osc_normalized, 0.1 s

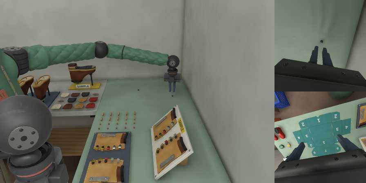R 548 -540 323, 0 0 -100, 0 100 0, 110. L 937 566 55, 0 -1 -100, 97 -26 0, 15. Base. Camera 734 -809 707, -3 90 -43, 100 1 -4

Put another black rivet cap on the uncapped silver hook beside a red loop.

[0.000, 0.000, 0.000, 0.000, 0.000, 0.000, -1.00, 0.002, 0.009, -0.025, 0.000, 0.000, 0.000, 0.72, 0.000, 0.000, 0.000]
